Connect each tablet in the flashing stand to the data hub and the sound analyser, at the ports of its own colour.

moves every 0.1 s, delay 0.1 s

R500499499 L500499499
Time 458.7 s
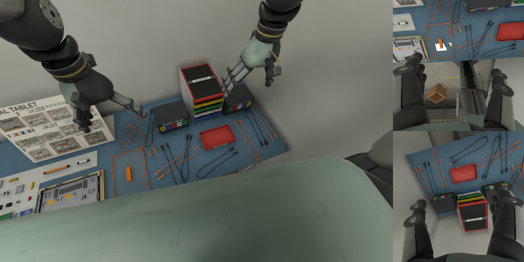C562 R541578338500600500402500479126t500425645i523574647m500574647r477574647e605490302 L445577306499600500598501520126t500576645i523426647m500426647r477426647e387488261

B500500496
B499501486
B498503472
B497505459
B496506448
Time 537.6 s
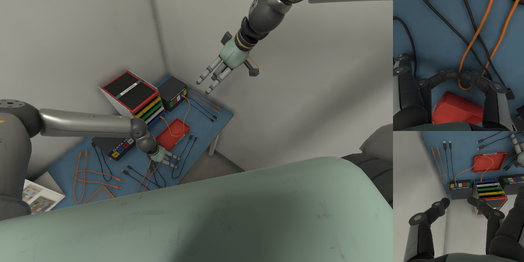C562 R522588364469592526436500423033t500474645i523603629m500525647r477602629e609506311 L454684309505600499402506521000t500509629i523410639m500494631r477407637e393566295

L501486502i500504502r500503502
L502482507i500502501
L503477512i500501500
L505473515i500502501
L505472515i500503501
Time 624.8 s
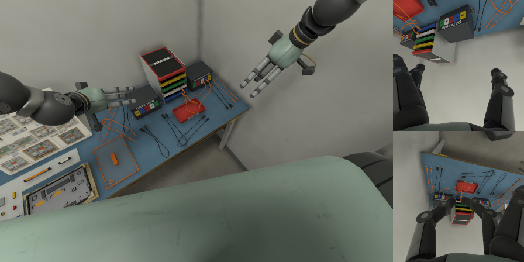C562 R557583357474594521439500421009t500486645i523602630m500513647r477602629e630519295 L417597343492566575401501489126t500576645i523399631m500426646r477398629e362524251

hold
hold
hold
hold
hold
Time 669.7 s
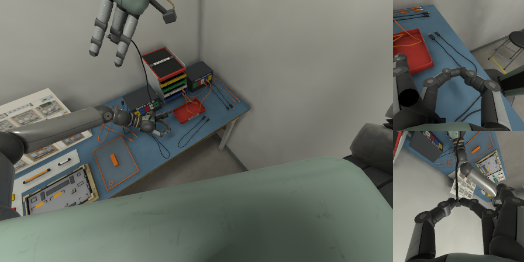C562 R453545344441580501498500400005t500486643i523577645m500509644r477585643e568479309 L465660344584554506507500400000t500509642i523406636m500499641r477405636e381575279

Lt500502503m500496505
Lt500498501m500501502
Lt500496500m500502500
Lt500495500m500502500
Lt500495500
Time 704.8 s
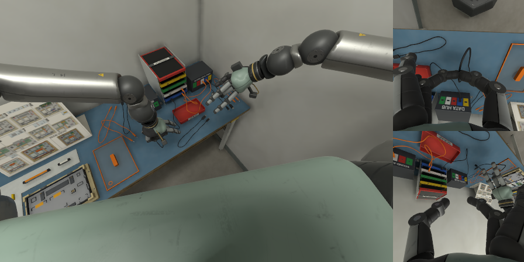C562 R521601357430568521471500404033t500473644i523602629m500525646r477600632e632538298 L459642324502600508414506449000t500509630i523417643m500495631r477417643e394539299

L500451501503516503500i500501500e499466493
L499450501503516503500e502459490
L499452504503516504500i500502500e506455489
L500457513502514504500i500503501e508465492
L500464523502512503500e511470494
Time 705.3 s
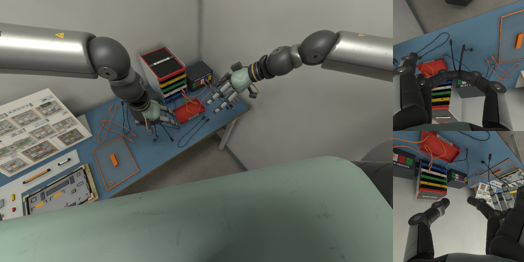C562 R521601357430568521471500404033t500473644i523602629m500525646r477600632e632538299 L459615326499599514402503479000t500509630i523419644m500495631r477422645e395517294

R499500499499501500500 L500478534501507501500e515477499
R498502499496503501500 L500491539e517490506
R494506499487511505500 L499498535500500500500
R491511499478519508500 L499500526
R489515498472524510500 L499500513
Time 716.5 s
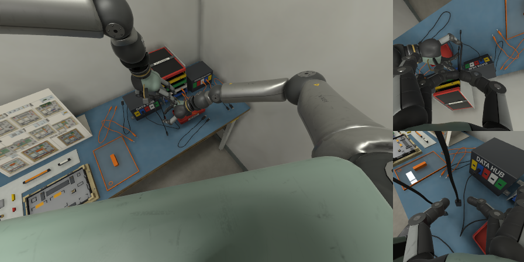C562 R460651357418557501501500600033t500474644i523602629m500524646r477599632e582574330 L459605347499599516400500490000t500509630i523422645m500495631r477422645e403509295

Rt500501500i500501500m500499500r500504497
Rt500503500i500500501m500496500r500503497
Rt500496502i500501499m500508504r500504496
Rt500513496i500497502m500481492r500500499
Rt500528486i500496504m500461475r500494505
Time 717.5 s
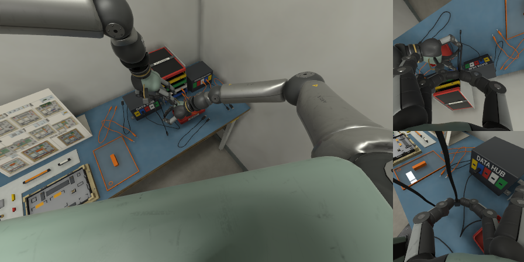C562 R459652357418557501501500600007t500484643i523600631m500508644r477601631e581574330 L459605347499599516400500490000t500509630i523422645m500495631r477422645e403509295

Rt500535478i500494505m500454460r500494505
Ri500494505r500493505
Rt500533479i500493505
Rm500454459r500495503
Rr500495503
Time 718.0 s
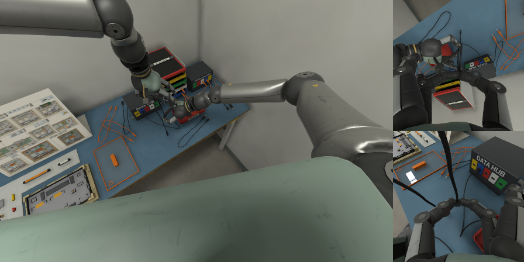C562 R459652357418557501501500600005t500486642i523592638m500509644r477591639e581574330 L459605347499599516400500490000t500509630i523422645m500495631r477422645e403509295

Ri500498501r500495503 L499499499500501500500
R500497499500500498500r500495503 L494501498500503500500
R500495499500500495500i500498501 L487504497500506500500
R499492498500500492500i500497502r500497501 L478507496501510500500
R499491498500500490500 L472510496501513500500
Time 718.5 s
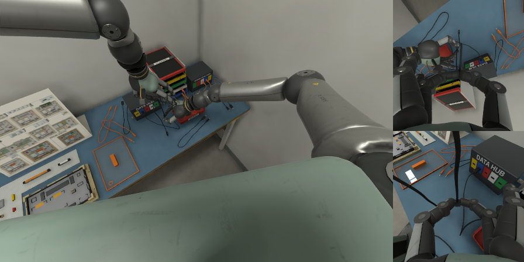C562 R459651357420560501501500600005t500486642i523587641m500508644r477584643e580573331 L456606347499599516400500495000t500509630i523422645m500495631r477422645e400509294

R498489498500500489500 L468511496501515499500e475507485
R499489498500500488500i500499500r500496501 L466512496501515499500e475507483
R499488498500500488500 L465512496501516500500
R500489498499500488500 L467511495502516500500m500509494
R500490499499500489500i500497501r500499501e480487506 L470510496502514500500t500500498i500494497m500502497r500494497
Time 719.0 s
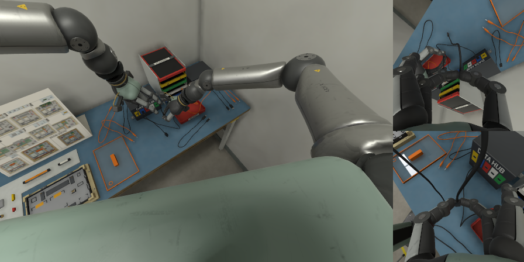C562 R460646357434575501501500600005t500486642i523584643m500508644r477579644e575563335 L440612345505598517403501522000t500509630i523422645m500495631r477422645e387513285

R500491499500500490500e482492504 L474509496501512500500t500512499i500484491m500488499r500484491
R500493499500500493500i500496502m500454458e487496502 L482506498501509500500t500519500i500482489m500478500r500480488
R501495499500500496500i500496502e491499501 L488503498501506501500t500520501i500483489m500478501r500483489
R502498499500500497500e494502500 L495501498t500514501i500489492r500488491
Re496501500 L499499499i500493494
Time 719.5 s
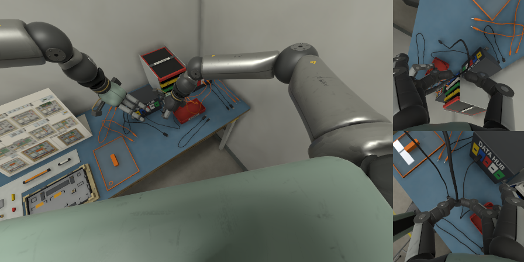C562 R460642357446584500501500600005t500486642i523580644m500508643r477578645e568558337 L427617344509598517409500542026t500523630i523405635m500479631r477404634e379517277

L496496499500500500500
L490491498i500498498
L484487496t500500499i500498498e490504489
L478484495e488506486
L474481495
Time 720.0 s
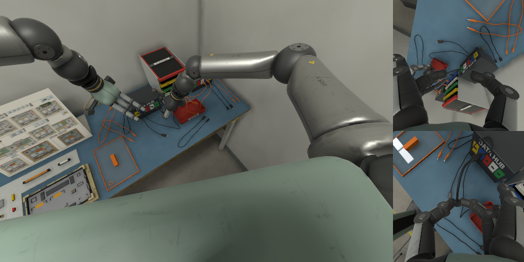C562 R459642357447585500501500600005t500486642i523579645m500508643r477578645e567559337 L422614343509598518410500543040t500530629i523401632m500472631r477397629e375517273

L473480496
L476481497i500497498
L480484497
R502499499 L485488497i500496496
L491492497
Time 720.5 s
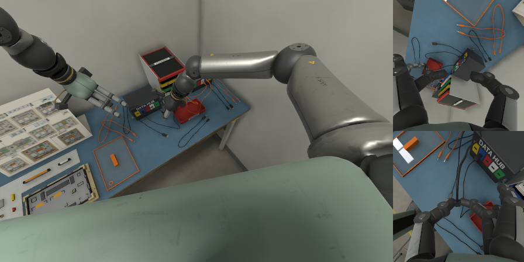C562 R460642357447585500501500600005t500486642i523579645m500508643r477578645e567559337 L408604342509598518410501543040t500530629i523400632m500472631r477397629e370517264

L496495498
hold
hold
hold
hold
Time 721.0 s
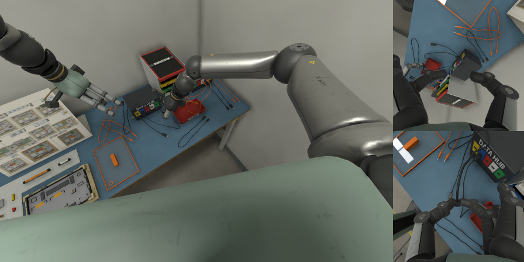C562 R460642357447585500501500600005t500486642i523579645m500508643r477578645e567559337 L405602341509598518410500543040t500530629i523398629m500472631r477397629e370516262

hold
L503499499
R502499499
Rt500532480i500499500m500453457
hold
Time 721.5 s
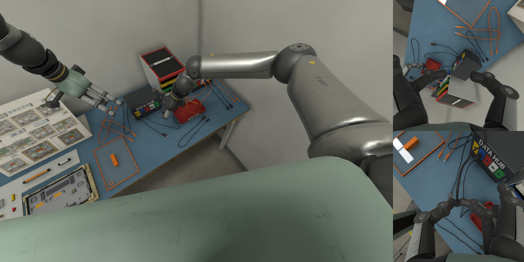C562 R460642357447585500501500600005t500486642i523579645m500508643r477578645e567559337 L406602341509598517410500543040t500530629i523398629m500472631r477397629e370516262

hold
hold
hold
hold
hold
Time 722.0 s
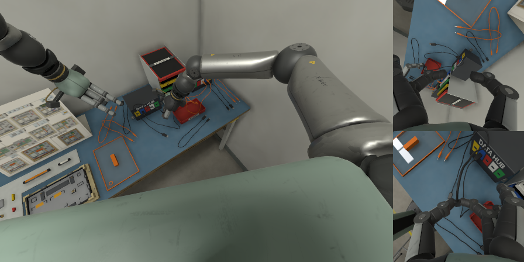C562 R460642357447585500501500600005t500486642i523577645m500508643r477578645e567559337 L406602341509598517410500543040t500530629i523398629m500472631r477397629e370516262

Lt500502503m500498502
Lt500511511m500487510
Lt500527517m500470516
Lt500536515m500462513
Lt500533508m500468506
Lt500523500m500481500
Lt500513498
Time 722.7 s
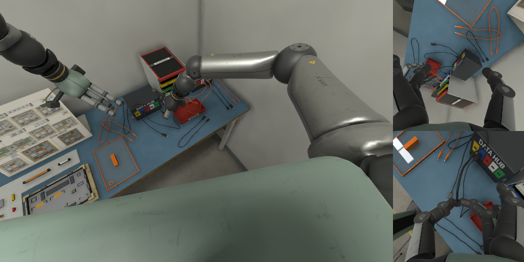C562 R460642357447585500501500600005t500486642i523577645m500508643r477578645e567559337 L406602341509598517410500543112t500563647i523398629m500434647r477397629e370516262

hold
Lt500502499m500501500
R501496500502497501500 L502500497500497498500t500496500m500504500
R500491500506491501500e499504500 L504503495499492496500t500492500m500508500
R499486501510484501500 L506505492498487492500t500490500m500510500
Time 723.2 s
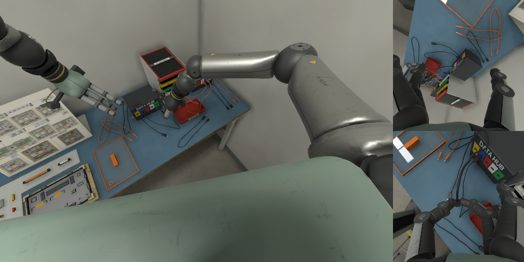C562 R460641357447585500497498600005t500486642i523577645m500508643r477578645e567558337 L406603341510598518408502539126t500573645i523398629m500429647r477397629e369517261

R498481502513478501500 L507507489496481488500t500490500m500510500
R497475504518472501500 L508510487493476485500t500491500m500510500e492513491
R496470503522467502500 L509514485489472483500t500493500m500511500e493514493
R497468501524464502500 L510515486487471483500t500494499m500511500
R497467500525463502500t500532481m500453456 L510516488486471483500t500494499m500511500
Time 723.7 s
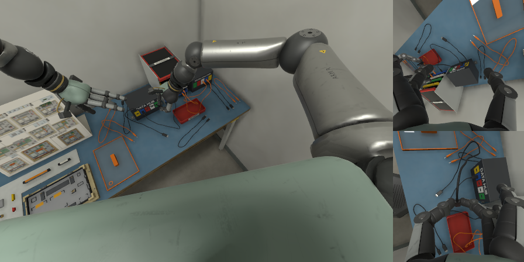C562 R458629359444583500451466580005t500486642i523577645m500508643r477578645e568551338 L410609335529595513404529496097t500560646i523398629m500445647r477397629e365523257

R497468498525463502500e499471500 L509516491486473483500t500494499m500511500
R497468495525463502500e501470499 L507517493486473483500t500493500m500512500
R497468493525463502500e500472498 L507518495486474484500t500492500m500512500
R497467490526463502500e500473497 L506519496486475485500t500491500m500512500
R497468488526464503500e500471495 L505519499486477486500t500491500m500512500
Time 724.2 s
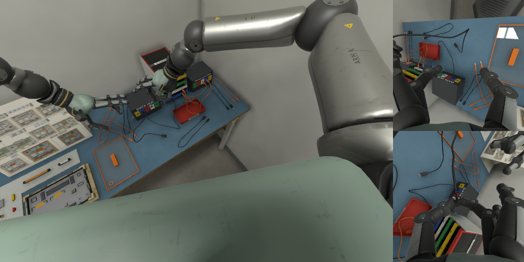C562 R455612357440580499420440507005t500485643i523577645m500508643r477578645e569535338 L415619331552585509434547441072t500551645i523397629m500461647r477397629e362534253

R497469487526464503500e500471494 L505520501485478486500t500491500m500512500
R497468485527463503500e500474494 L505521503484479486500t500491500m500505500
R497468483527464503500e500475493 L504521505484481487500t500491500m500505500
R497469481527464503500e500474492 L503523506482482488500t500490500
R497469481528465503500 L503522506481483488500t500489500
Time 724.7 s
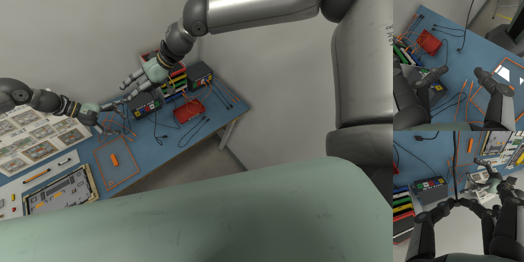C562 R453594349437577496447453429005t500485643i523577645m500508643r477578645e570519334 L417630333569572509475535410048t500539645i523397629m500473647r477397629e362543254

R497470482527467503500 L503521506482485488500t500495500m500502500
R497474484524471503500 L503519505483487490500t500497499i500502502m500507498r500502501
R498477487519476503500 L504515505486490492500t500498500i500500501m500500499r500500499
R499480489515481502500 L506512503489492494500t500495500m500499500r500500499
R500485493510488501500e499488494 L507509502493495496500t500497500m500501500r500499499
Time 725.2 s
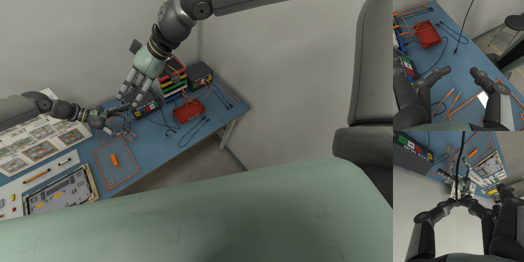C562 R451580341434575495497491400005t500485643i523577645m500508643r477578645e572507329 L419641337580560506503506400036t500532645i523397629m500478646r477399630e365553262

R501488495506493501500e498491495 L508506501496497498500t500495499i500502502m500507499r500501501
R501489497503496501500 L509504500498498499500t500498500i500499499m500499501r500499500
R501489498 L510503500t500498500i500498498m500497501
R501489499501500500500 L510503499m500495501
R502489499 L511503500
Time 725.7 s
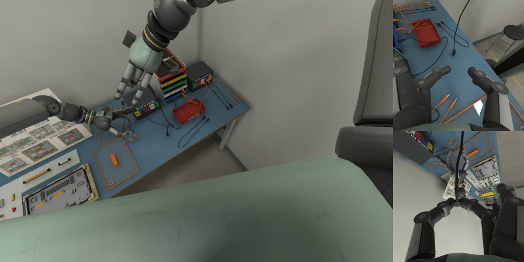C562 R450574339434575495508500400005t500485643i523577645m500508643r477578645e572502327 L423644338582557506508500400033t500527645i523399631m500477647r477397629e366558264

R502489499 L511503500i500497497
R501489499 L511503499
R501489499 L511503499
R501489498 L511503500
R502489499 L512503500
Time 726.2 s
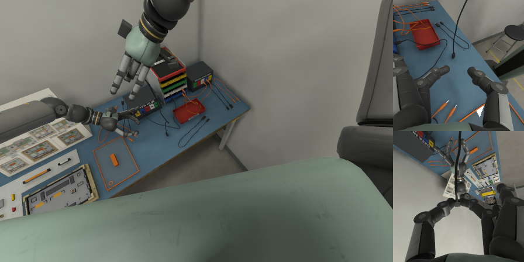C562 R450568339434575495507500400005t500485643i523577645m500508643r477578645e572500325 L428646338582557506508500400034t500527645i523399631m500475647r477397629e367560265

R502489499 L512503500
R502489499 L511503500
R501489499 L511503500
R501489499 L511503499e503502507
R501489498 L512504499e504502506
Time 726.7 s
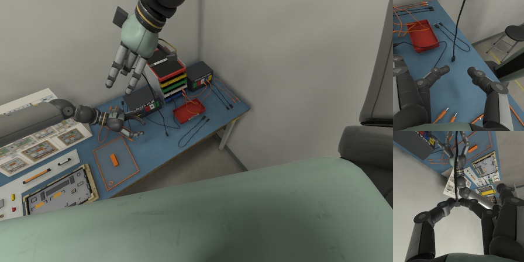C562 R450563339434575495507500400005t500485643i523577645m500508643r477578645e573498324 L434648339582557506508500400034t500527645i523399631m500475647r477397629e368562266

R502490498 L511503500e504504506
R502490499 L511503500e504504506
R502489499m500454455 L511504499
R502489499 L511503500
R501488499 L510502500
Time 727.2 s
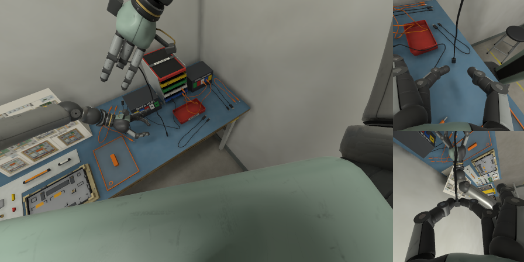C562 R450557339434575495507500400005t500485643i523577645m500508643r477578645e573495322 L439651339582558506508500400034t500527645i523399631m500475647r477397629e370563268

R501485499e498494496 L507501499
R501480498e499492494
R502475498e499491493
R502473498e499491493 L501499499
R501473499e498491494
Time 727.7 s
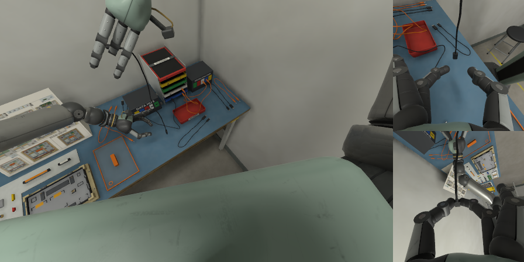C562 R450547339434575495507500400005t500485643i523577645m500508643r477578645e573491319 L441652339582557507508500400034t500527645i523399631m500475647r477397629e370564269

R501476499e497493495
R502482499e498495496
R502488499e498497497
R502494499
hold
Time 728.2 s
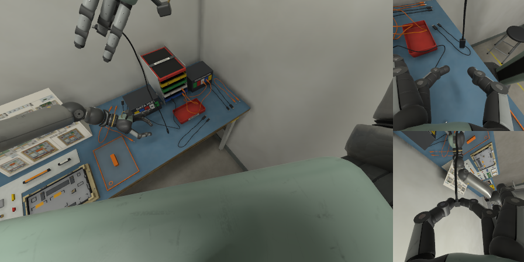C562 R450537339434575495507500400005t500485643i523577645m500508643r477578645e573487316 L441652339582557506508500400034t500527645i523399631m500475647r477397629e370564269

hold
hold
hold
hold
hold
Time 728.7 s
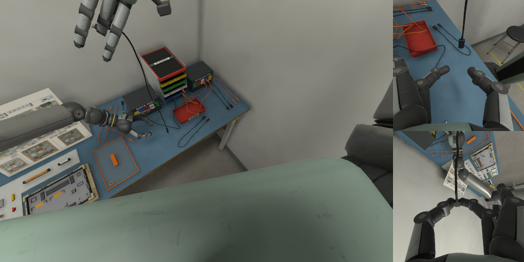C562 R450537339434575495507500400005t500485643i523577645m500508643r477578645e573487316 L441652339582557507508500400034t500527645i523399631m500475647r477397629e370564269

L507500498500499500500
L514501497500498500500
L520502497500497500500
L525502497500496500500
L526502498500497500500
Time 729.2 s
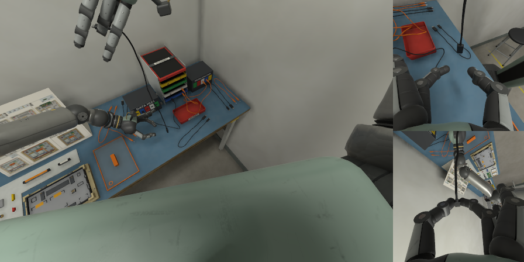C562 R450537339434575495507500400005t500485643i523577645m500508643r477578645e573487316 L448653339581557509511500401034t500527645i523399631m500475647r477397629e370566268

L525502499500498500500
L523500501
L521500501e507503509
L518499501e506501509
L513499501
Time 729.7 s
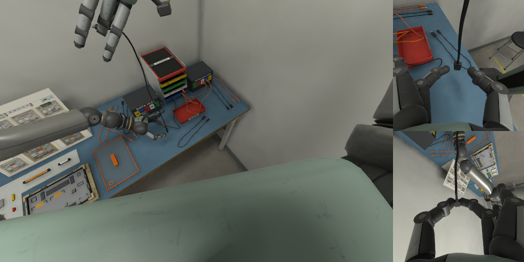C562 R450538339434575495507500400005t500485643i523577645m500508643r477578645e573487316 L460654339581557511513500401034t500527645i523399631m500475647r477397629e373570271

L507499500
hold
hold
hold
hold
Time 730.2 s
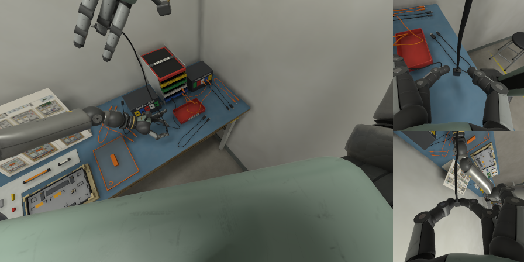C562 R450537339434575495507500400005t500485643i523577645m500508643r477578645e573487316 L462653339581557511513500401034t500527645i523399631m500475647r477397629e374570272

hold
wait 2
L500498501t500497500i500498498m500504500
Rt500532482m500454454 L499498502t500496499m500507498r500501501
Lt500482494i500501500m500527489r500503503
L501499500t500498500i500498498m500502500r500501500
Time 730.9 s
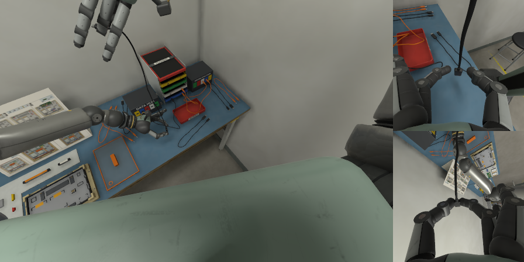C562 R450537339434575495507500400005t500485643i523577645m500508643r477578645e573487316 L462653340581557511514500401027t500524644i523400631m500480646r477397629e374569272

Lt500498501i500497497m500499502r500500499
Rt500534480m500455457 Lt500493498i500496497m500508498r500500499
Lt500476489i500499499m500534480r500504503
Lt500463478i500503502m500549461r500504503
Lt500465478i500507505m500546461r500505504
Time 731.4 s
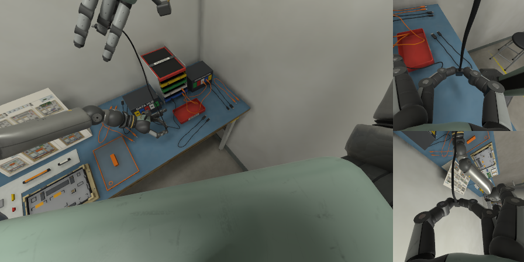C562 R450537339434575495507500400005t500484644i523577645m500506642r477578645e573487316 L462653340581557511514500401010t500517643i523401632m500489644r477401631e374569272

Lt500465478i500506505m500546462r500506505
Li500507505r500506504
Rt500535479m500456459 Li500507504m500547461r500507504
Li500506504r500507504
Li500507504r500505503
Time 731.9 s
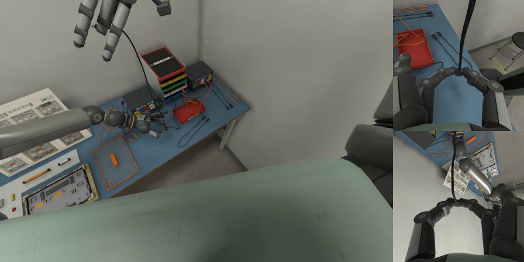C562 R450537339434575495507500400005t500484644i523577645m500506642r477578645e573487316 L462653340581557511514500401009t500515642i523411639m500489644r477410637e374569272

R503500500 Li500507504
R506505503 L499496498500500501500i500505503r500503502
R510511508 L497493498500500503500i500504502r500504502
R515517514 L495489497500500505500
R520523519 L493486496499500506500i500502501r500503502
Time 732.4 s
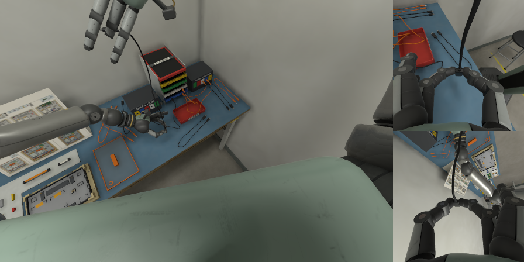C562 R453541342434575495507500400005t500484644i523577645m500506642r477578645e574489317 L461651340579560511514500401009t500515642i523418644m500489644r477415641e373568272

R525529524 L491483496499500507500i500502501r500502502
R528533527 L490481496499500508500
R530536529500501499500e513516508 L488479496501501510500r500504502
R529536529500503498500e510514507 L488478498503503512500i500501500r500505503
R528536529499508497500e507514507 L486475503509507514500
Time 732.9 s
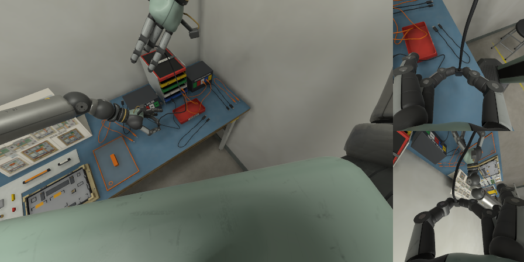C562 R466559357434575496506500400005t500484644i523577645m500506642r477578645e582497321 L454642338569572511513503401009t500515642i523420645m500489644r477419643e369560269

R528535528497512494500t500535478m500456460e502512506 L484474508515511517500
R526532526495516492500e495507506 L482472513521515520500i500501500
R522529523494519491500e490503506 L481473517525519521500
R519525520494522490500 L482474519525521523500
R516522517495523490500 L482476520523522524500
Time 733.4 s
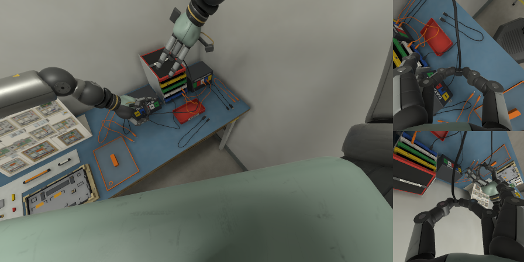C562 R479578372445583506478493403005t500484644i523577645m500506642r477578645e583502324 L443629345545586524480536409009t500515642i523422645m500489644r477422645e367546269

R515520517497523492500 L484477520520523525500
R516521517497523492500 L484477520518523527500e511475514
R517521517498522493500 L484477520516523528500e513474515
R517522517499523493500 L485477521515523530500
R517524515500521495500 L487482521511521531500
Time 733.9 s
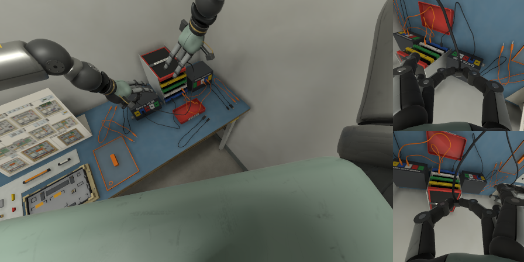C562 R488590383464591520438493422005t500484644i523577645m500506642r477578645e576504326 L433616357515589543425538445009t500515642i523422645m500489644r477422645e371533274

R519528511501516497500t500536477m500456461 L491489522508518531500
R524536501503503501500e518517504 L502505523506510528500
R526542489504488505500 L515524522504501522500
R525540481505478509500e551536498 L525538517502493514500e556515550
R521534477506475510500e552539495 L527545512502488506500e553526541
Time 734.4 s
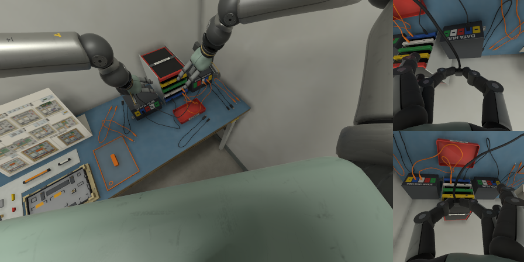C562 R499609384464590525434495425005t500484644i523577645m500507642r477578645e582512329 L432619370481583552406500465008t500515642i523422645m500489644r477422645e389527292

R514525480506478509500e539534493 L522544508502489502500e542530530
R507519484505483506500e527529494 L513541505501491501500e533530521
R503513488504488504500 L506536503501494500500e525526515
R501510491503492503500 L503534502501496500500
R502508494501495502500 L502533503501497500500
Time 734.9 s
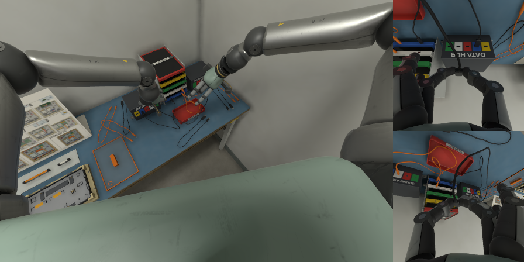C562 R504621376446582519463496407005t500484644i523577645m500507642r477578645e601528326 L439642375468581549414497449008t500515642i523422645m500489644r477422645e408540307

R502507496500497502500 L502532503
R501505498m500456462 L500533503
R500504499 L498532503
R499503499 L497531502
R499502498 L497529501e511518501
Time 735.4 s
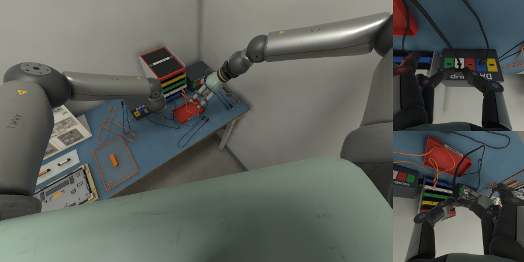C562 R505625375443580517466496406005t500484644i523577645m500507642r477578645e603531325 L440660377467581549415497448008t500515642i523422645m500489644r477422645e414554309

R499501498 L498522501
R500501498 L499514500
L499507499
R499499499 L499502499
hold
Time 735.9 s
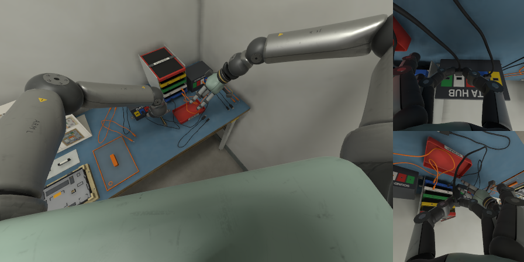C562 R505626375443581517466496406005t500484644i523577645m500507642r477578645e603532325 L439670378467581549415497448008t500515642i523422645m500489644r477422645e417560309

hold
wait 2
R499499498 L499498498
R498498498 L498498498
hold
R498499499
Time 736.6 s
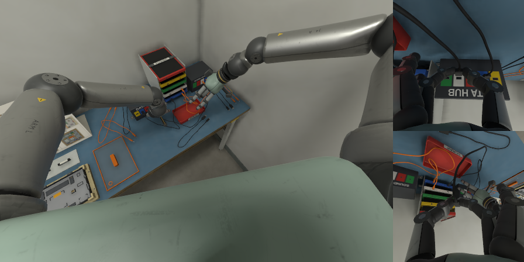C562 R505626375443581517466496406005t500484644i523577645m500507642r477578645e603532325 L439670378468581549415497448008t500515642i523422645m500489644r477422645e417560309

hold
Rt500536476m500457463
hold
L499499500
L498498501501499501500
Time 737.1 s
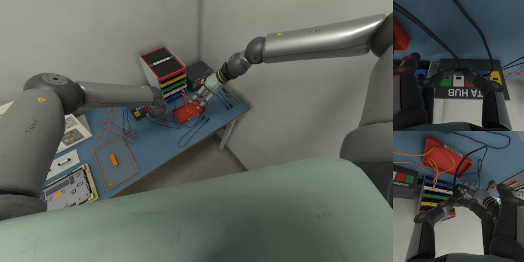C562 R505626375443581517466496406005t500484643i523577645m500507642r477578645e603532326 L439670378468581549415497448008t500515642i523422645m500489644r477422645e417560309

L497497503
L497497503
L496497503
L496498503
L497499503
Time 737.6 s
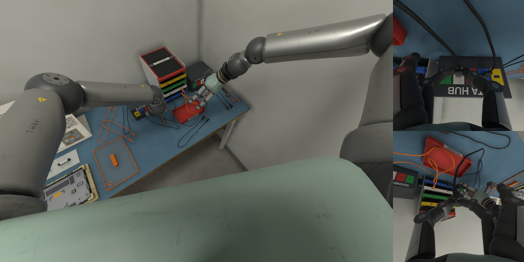C562 R505626375443581517466496406005t500484643i523577645m500507642r477578645e603532326 L437669380466580549415497447008t500515642i523422645m500489644r477422645e417560309

L497500502
L497501502
L496501502
L497500502e501507499
L496499502e498508498
